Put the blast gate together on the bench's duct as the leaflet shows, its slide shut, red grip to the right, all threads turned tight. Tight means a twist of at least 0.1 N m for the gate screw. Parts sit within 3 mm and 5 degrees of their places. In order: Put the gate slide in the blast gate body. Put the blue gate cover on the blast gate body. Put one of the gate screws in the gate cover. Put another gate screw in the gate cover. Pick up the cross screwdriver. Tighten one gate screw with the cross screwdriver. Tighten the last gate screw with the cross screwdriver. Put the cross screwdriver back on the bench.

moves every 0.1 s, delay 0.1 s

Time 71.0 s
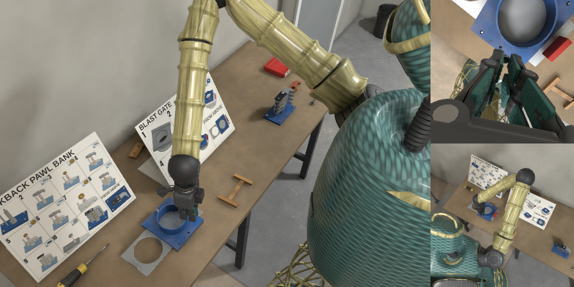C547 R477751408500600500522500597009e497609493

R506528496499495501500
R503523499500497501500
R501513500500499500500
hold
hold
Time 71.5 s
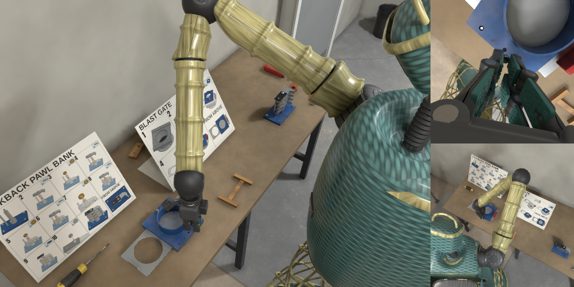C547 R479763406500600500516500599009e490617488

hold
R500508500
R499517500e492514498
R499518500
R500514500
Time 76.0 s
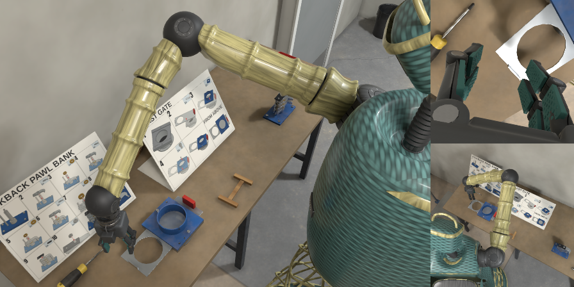C547 R424758385500600499600500492062e477631471

R470505490500511501500
R470507490500511500500e491515481
R471509490500511500500e491519482
R471511490500511501500e492518481
R471512490500511501500e493517480
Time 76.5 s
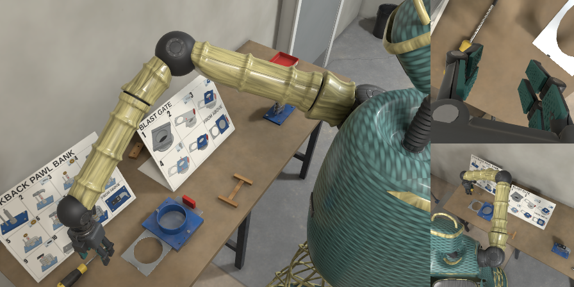C547 R407761380501600499596499471062e472639461

R472513490500511501500e493518479
R473515490500511501500e493521478
R473516491500511501500e494522478
R473516491500511501500e494525477
R475515491501510501500e496523477
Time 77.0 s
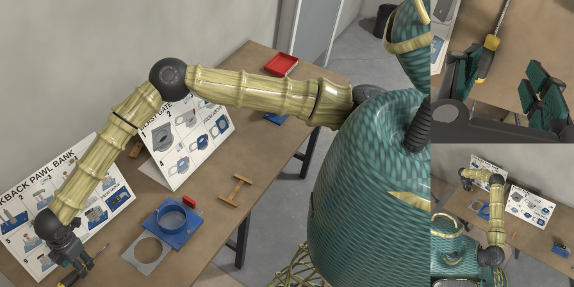C547 R392769375501600499587499451062e468651449

R478514492501509501500
R484510494500507501500
hold
R499500500
hold
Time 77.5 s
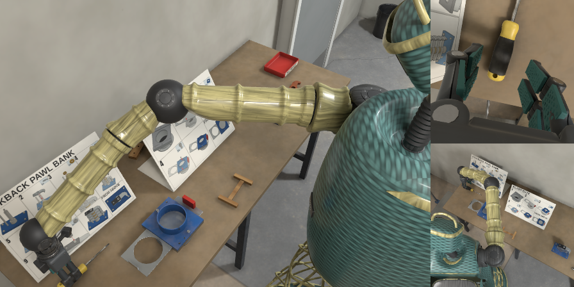C547 R383775372501600499581499441062e467661439

hold
R500509501
R501518502
R501523502
R500523502
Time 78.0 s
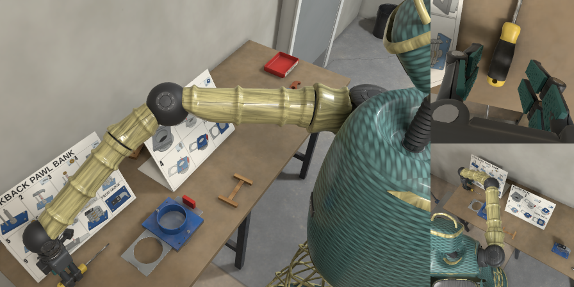C547 R384780372500600499581499441062e467663438

R500521500
R501516499e501514500
R501509500e500508500
Re500501500
R500499499
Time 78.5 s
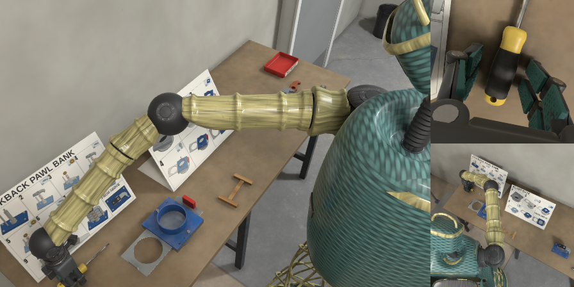C547 R383788373500600499581499441062e466671437

R500500499500500500460
R500500499500500500460
R500500500500500500460
R501500500500500500469
hold
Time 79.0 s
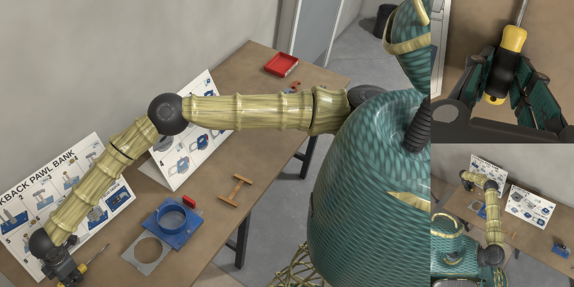C547 R384788372500600499581499441032e466671437

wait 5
R500500500
hold
hold
R500488501
R501475501500499501500
R505466500499496501500e501474515
R513467499498493500500
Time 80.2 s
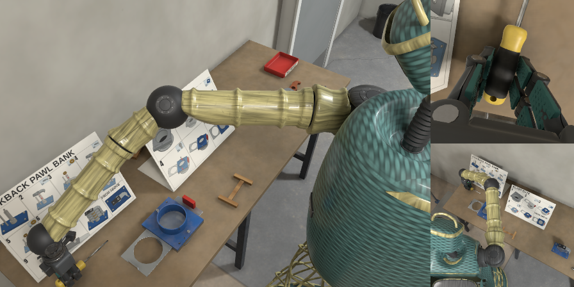C547 R384782373499600499582500442032e466666438

R520472499497488501500
R526479498497484501500
R530483499497482501500
R531483501496482501500e506482530
R531483503496483500500e507486532
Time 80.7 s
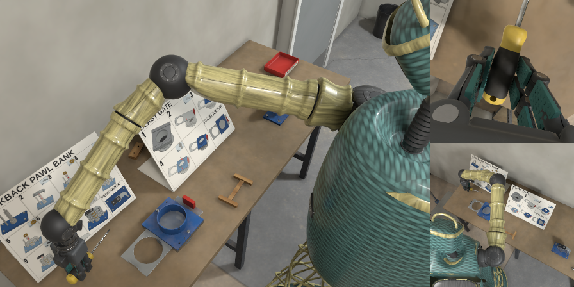C547 R397769372497600493594501466032e469651451

R530484505496483500500e508488531
R530486505496483500500
R530485506496483499500
R530484508496483499500
R531486510496484499500e511497533
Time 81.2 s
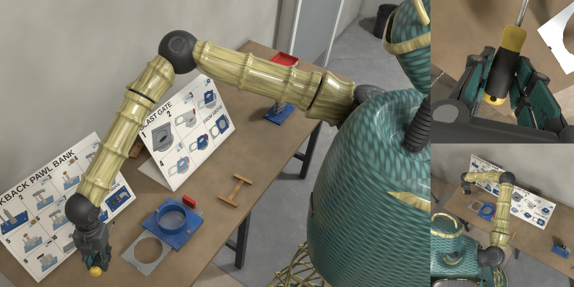C547 R413760375499599485600501498032e473643467

R531487511496484499500
R530487512496483498500
R531487514496483498500
R532487514496483498500
R532488515496483498500e515504532
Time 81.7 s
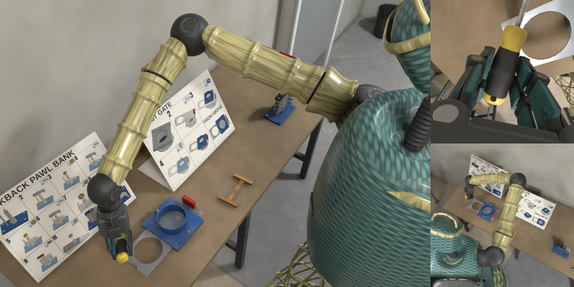C547 R430752382506597478596501529032e480640485

R530490516496483497500e514506529
R529492517497484497500e514505527
R529493517497484497500e514506526
R530494517497484497500e514506524
R529494518497484497500e514507523
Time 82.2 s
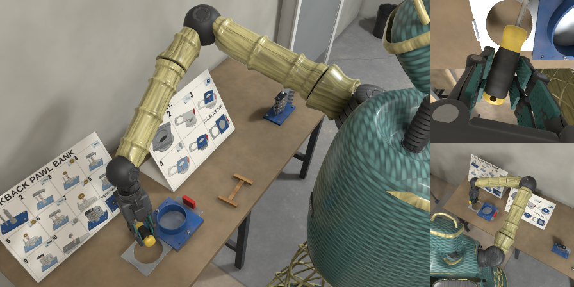C547 R447747391516595475582501557032e488642501

R529494519497483497500e514507522
R529495519497482496500e513508520
R528496520498481496500
R527495520498481495500
R527495520498481495500
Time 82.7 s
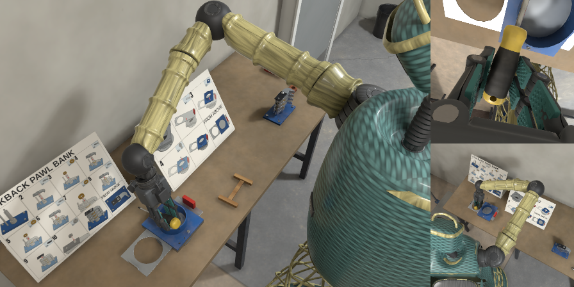C547 R463744402529593477559501581032e496645513

R525495520498481495500
R523495520499481495500e508505510
R520495519499481495500
R519495517499481495500
R517495516500481495500
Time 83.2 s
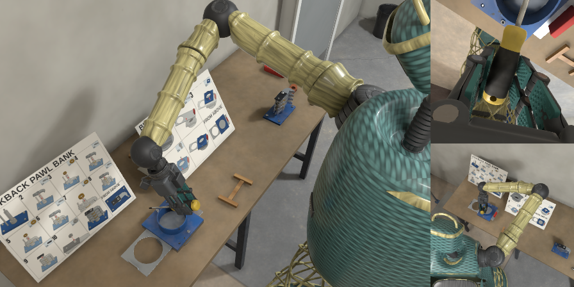C547 R475742412543589487526501596032e502646519

R515496516500481495500
R513496515500481495500e498502498
R511496514501480495500e495502495
R510496513501481495500
R508496511501483495500
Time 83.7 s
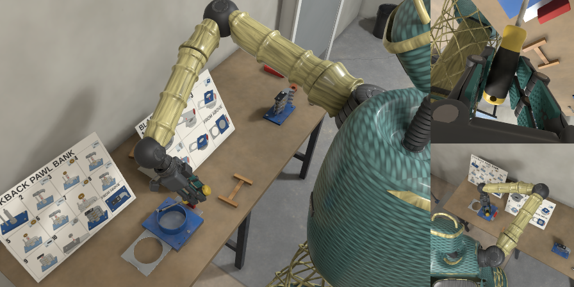C547 R483739421552585504490501600032e502646520

R506496508501486496500
R503498504501492498500
hold
hold
hold
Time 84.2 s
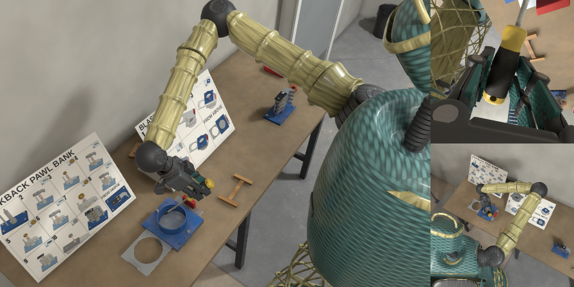C547 R485738424555583514474501597032e500645517

R497509500
R494519499500500501500e495512497
R492524498e493515495
R489521498499500503500e495511496
R485506497498500507500e500501500
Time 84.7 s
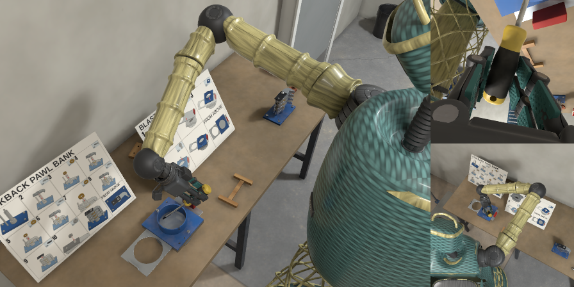C547 R482746423554583514474501597032e498649516

R481491495498500510500
R478482493497500512500
R476480492496500515500
R475482493495500515500
R475484494495500515500e508491506
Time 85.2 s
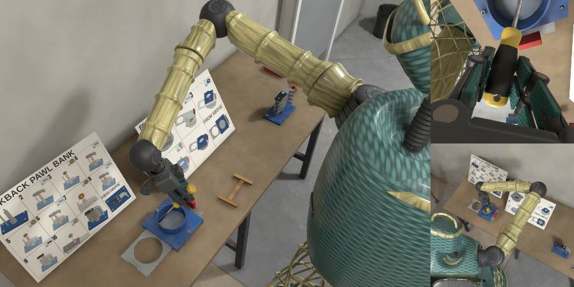C547 R471741421536593509474500597031e499645516

R474486493496500516500e506493504
R473489492496500516500e505494503
R472492492496500515500e504496503
R473493492496500514500
R478496494496500512500
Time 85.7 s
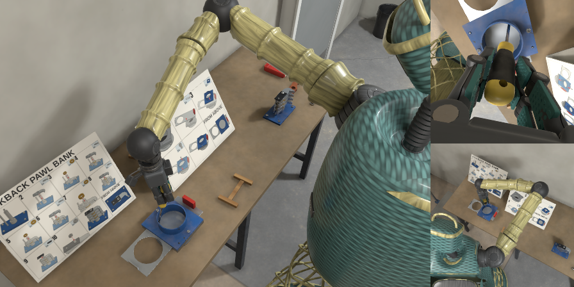C547 R456734417510599502474500596031e502641518

R485498496497500509500
R492499497499500505500
hold
hold
hold
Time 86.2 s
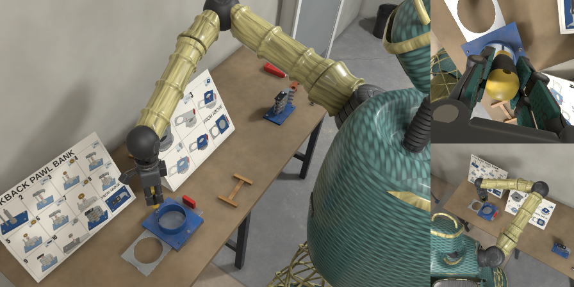C547 R451734415500600500474500596031e502639518

R503489501
R505478501e507492505
R506471500500503500500e507489503
R507471498500507500500e507486502
R510473496500514500500e506485500
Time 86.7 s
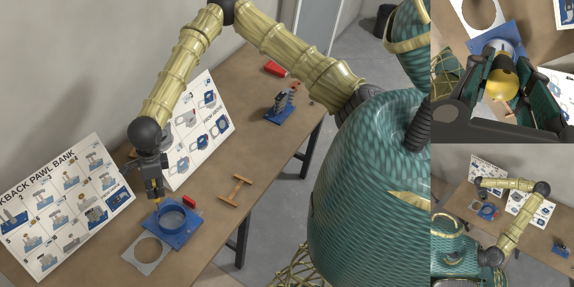C547 R453724415499600499477501597031e505636520

R515477495500520500500e506485500
R520481494500523499500e506486500
R523485493500523500500e506487500
R525494491500523500500
R525502491500523499500
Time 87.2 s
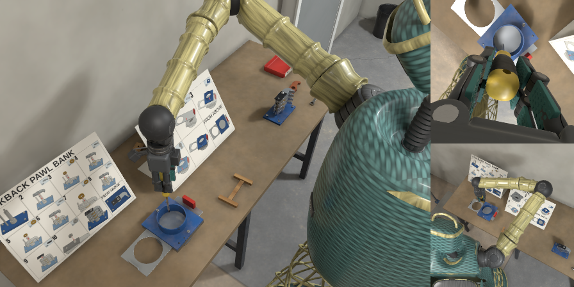C547 R463714412499600499516501599031e509628521

R523511492499522499500
R520516493499522500500e497503497
R518521494500521500500e494507497
R514523495500518500500e493508496
R508524497500511499500e492510495
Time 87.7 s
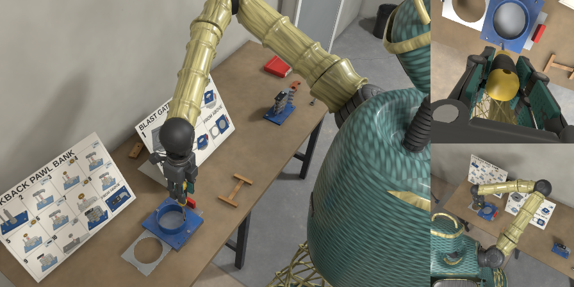C547 R474722409499600499555501584031e508627519

R503522499e493510496
R501513500e497507500
hold
hold
R500499499
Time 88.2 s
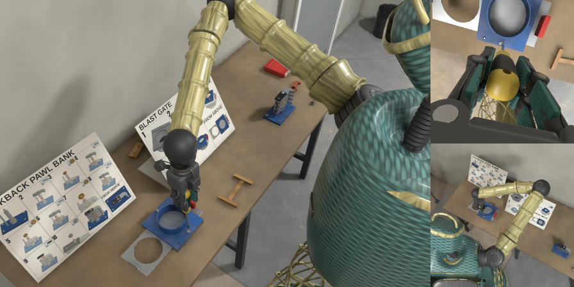C547 R475730408500600499560501580031e505631518

hold
hold
hold
R500500499
hold
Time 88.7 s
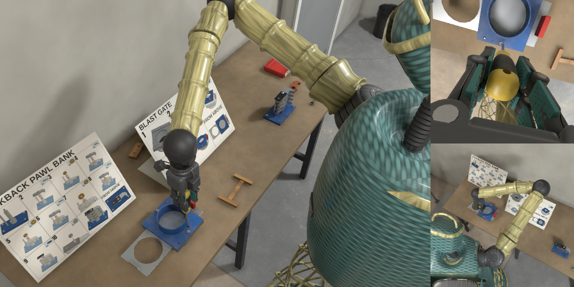C547 R475730408500600499560501580031e505631518

hold
R500499500
R500499500
R500502499
R499507496
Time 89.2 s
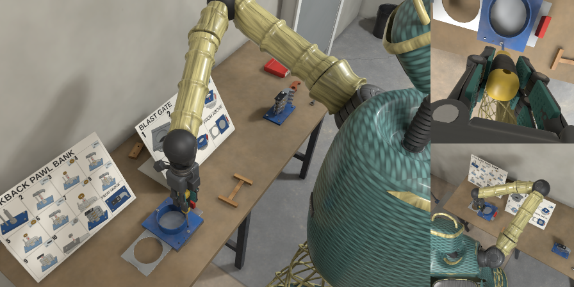C547 R475730408500600499560501580031e505631518

R499510496
R500510497
R500507499500512500500e497504498
R500505500500532500500e499503501
R499505501499546500500e501502502
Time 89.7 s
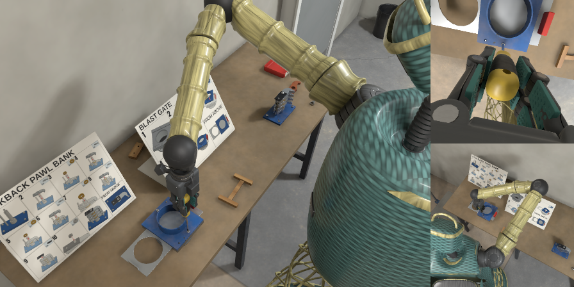C547 R475733407499600500570500571031e503632516

R499505501499550499500e501500501
R499505500499551500500e500500500
R500505500500551500500
R499505500499551500500e500500500
R499505501499551500500e501502502
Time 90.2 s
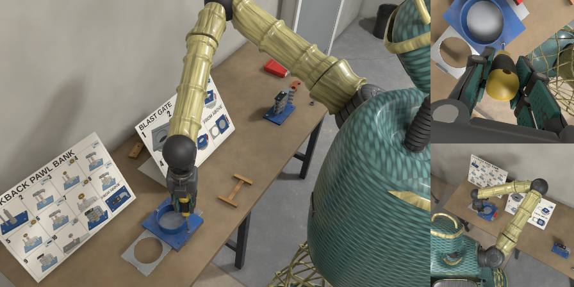C547 R475733407500600500599500484031e503630515

R500505502499551500500e501501500
R500505501499551500500e501500501
R500505501500551500500e500500500
R500505500500551500500e500498500
R501505500500551500500e500498500
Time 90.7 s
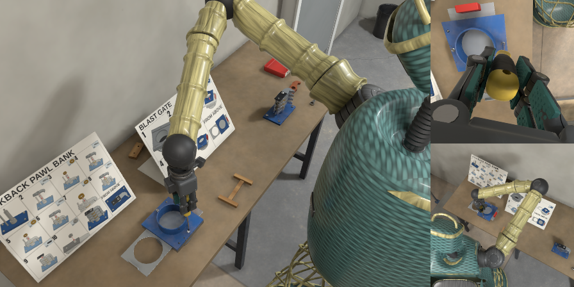C547 R475733408500600500543500410031e503629515

R501505500499551500500e500500499
R501505500499551500500e500499499
R501505500499550500500e500500499
R501505500499550500500e501498500
R500505500499551500500e500499499
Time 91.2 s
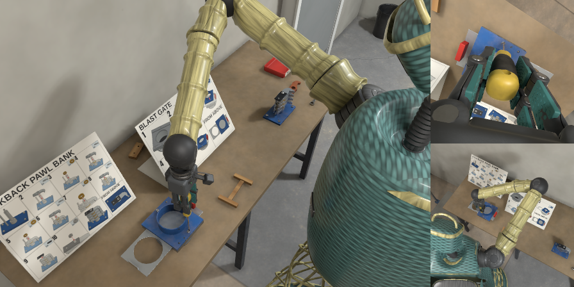C547 R475733408500600500451500413031e504626514

R500505499499551500500e499499498
R500503499500536500500e499499498
R500499499500513501500
R500497500499487501500
R500496501499464500500e503503505
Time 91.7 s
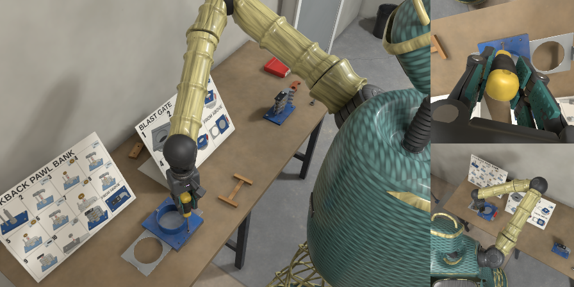C547 R475733408500600499412500453031e504624513

R500497500500453500500e501505505
R499498499500451501500e500506503
R498499499500450500500
R499500500501450500500e499505501
R500500500500450500500
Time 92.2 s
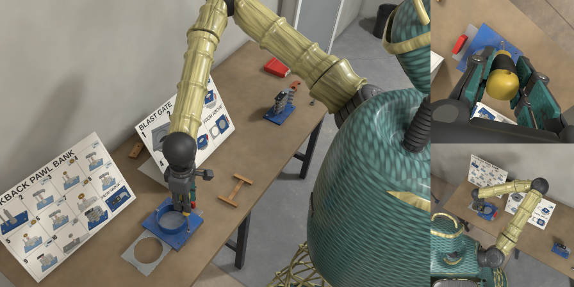C547 R475732408500600499482499402031e504626515

R500500499500450500500e499506502
R499499499500450501500
R499499498500450501500e499505501
R500499498500450500500e499507502
R500500499500450500500
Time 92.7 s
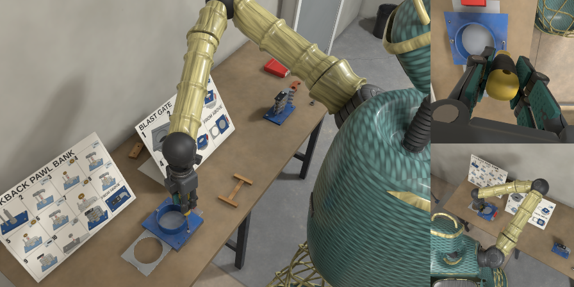C547 R474732407500600499571499429031e504629516

R500500499500450500500e499504501
R500499499500450500500e499507501
R501499499500450501500
R501499499500451501500e500503501
R501499498500450500500e499506501
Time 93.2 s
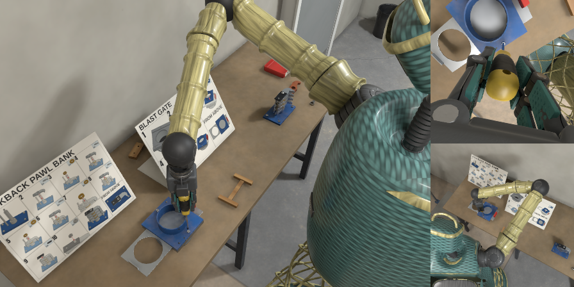C547 R475732407500600499599501517031e504631517

R501500499500450500500
R501500499500450500500e500504502
R501499499500450500500
R501500500500450500500e500504502
R501500500500450500500e501504504
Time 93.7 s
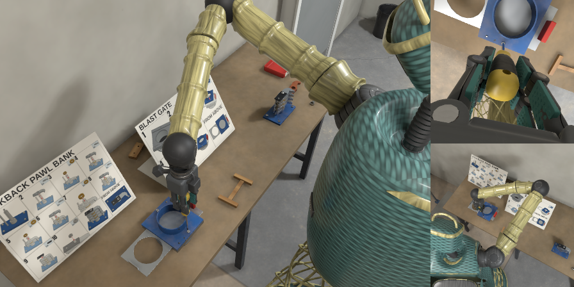C547 R475731407500600499542501591031e504633517

R501500500500450500500e500506502
R501499500500450501500
R501499500500450501500e501503502
R501499500500458500500
R501500500500478499500
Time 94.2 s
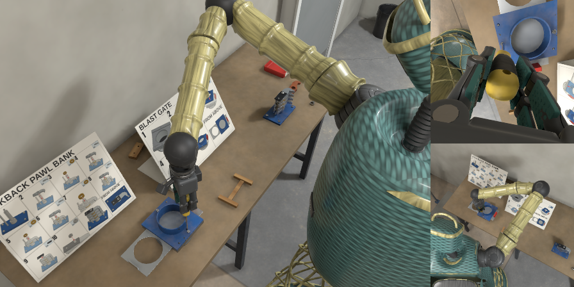C547 R475731407499600499458500591031e504636518

R500500500500494500500
R500499500500499500500
hold
hold
hold
R501506500
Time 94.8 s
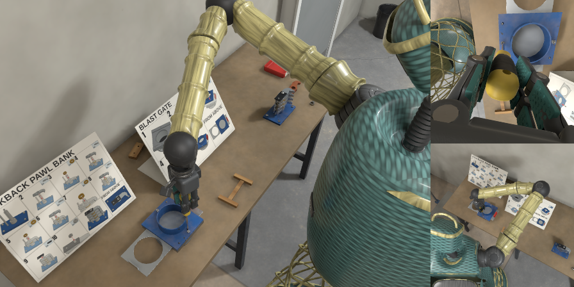C547 R476731407500600499441501581031e504635519

R502511500500504500500
R501508499500521500500e498506500
R500502498500540500500e498503498
R500502498500549500500e498500497
R500502498500551500500e499498499
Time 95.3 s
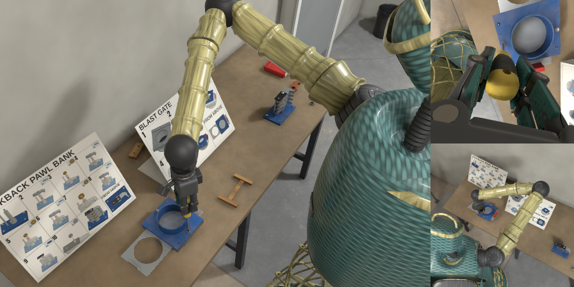C547 R476734407500600499469501595031e503637518

R499502499500551500500e499499498
R499502499500551500500e499499498
R499502499500551500500
R499502499500551500500e499499499
R498501499500551499500
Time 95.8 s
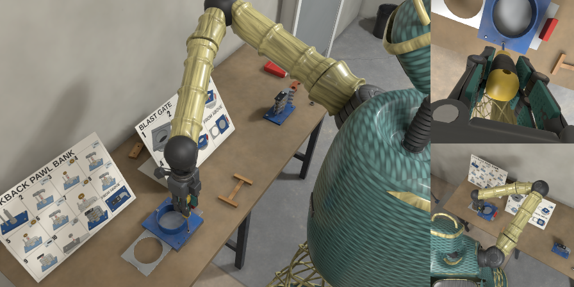C547 R476734407500600499554501584031e503635517

R498501500500551499500e499500499
R499502500500551500500
R499502501500550500500e500499499
R499502501500550500500e501500501
R499502501500551500500
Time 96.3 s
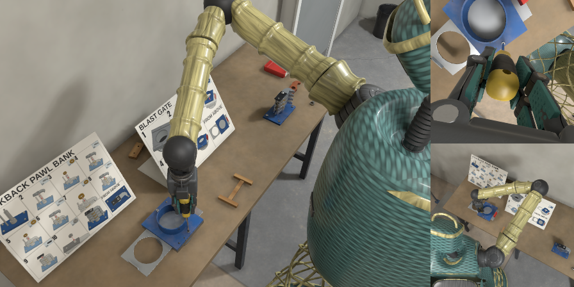C547 R475734407500600499600500494031e503634516

R500502501500551500500e500498499
R500502501500551500500
R500502501500551499500e500499500
R500502501500550499500e500501500
R501502501500551500500e501499500
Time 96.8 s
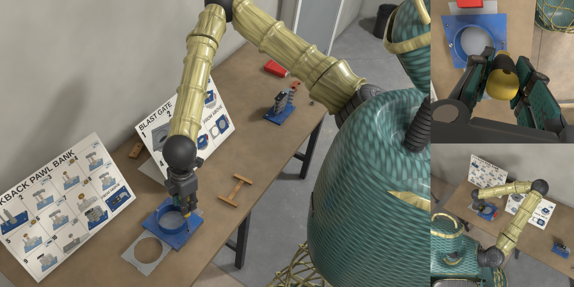C547 R475734407500600499551499414031e503632516

R501502500500551500500
R501502500500550499500e500498500
R501502500500550499500e500500501
R501502500500551500500e500499500
R502502500499551500500
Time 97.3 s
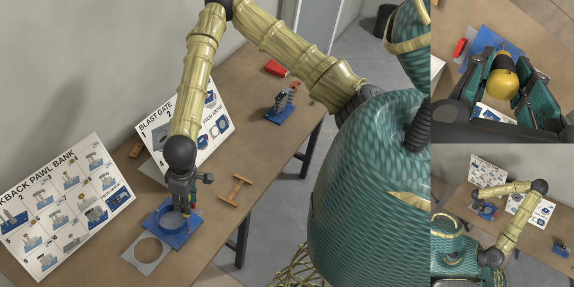C547 R475734408500600500458500409031e503630516

R502501499499550500500e501498500
R501499499500533500500
R500495499500509500500
R499493500500484500500e502500502
R499494500500463500500e502503504
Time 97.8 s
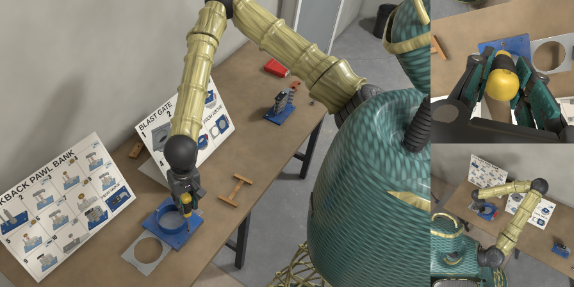C547 R475734408500600499411500455031e504628515

R499497500499452500500e502503503
R499499500500450500500e500504502
R499500499500450500500
R499500499500450500500e499504500
R499499499500450500500e499506500
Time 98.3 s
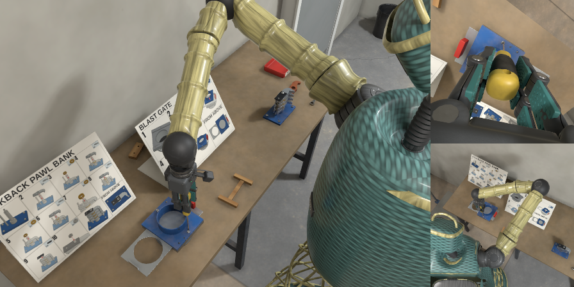C547 R475732408500600499474499403031e504630517

R499499499500450500500e499505501
R499500498500450501500e499504501
R500500498500450501500
R501499498500450500500e499504501
R501499498500450500500
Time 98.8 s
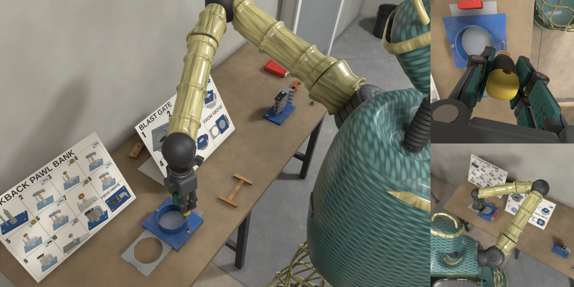C547 R474732407500600499565499424031e504632517

R500500499500450500500e499505501
R500499499500450500500
R501499499500450500500e500504502
R502499498500450500500
R502500499500450500500e500505502
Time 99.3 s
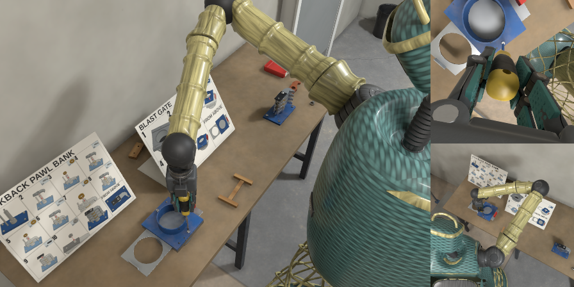C547 R475732407500600499600500510031e503634517

R501499499499450500500
R501500500499450500500e501505502
R501499500500450501500e501504503
R502499500500450501500
R502499500500450500500e501503502
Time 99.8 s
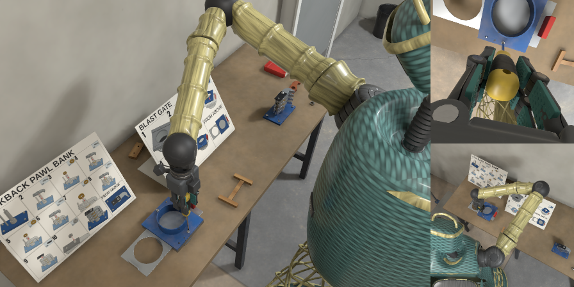C547 R475732407500600499549501587031e504636518

R501500500500450500500
R501500501500450500500e501504503
R501499502500450500500
R501500501500460500500e501504503
R500499500500480500500
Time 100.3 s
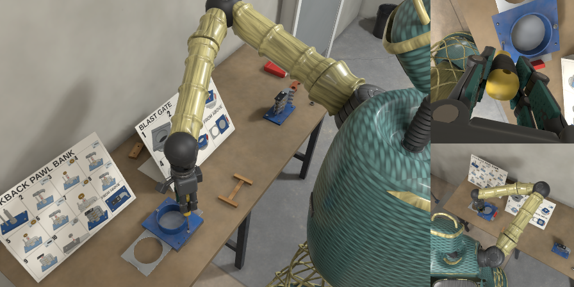C547 R476731407500600499457501590031e504637519

hold
R500500499500499500500
hold
hold
R500499500
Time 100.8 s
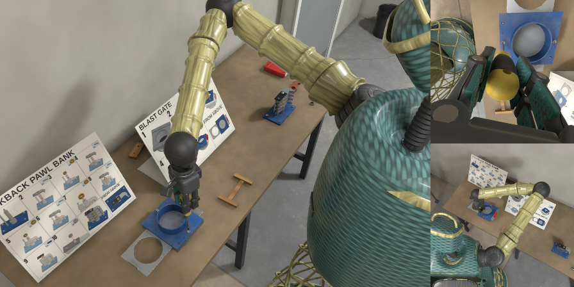C547 R476732407500600499441501581031e504638520

hold
R501499500
hold
R500499500
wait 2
R499506499
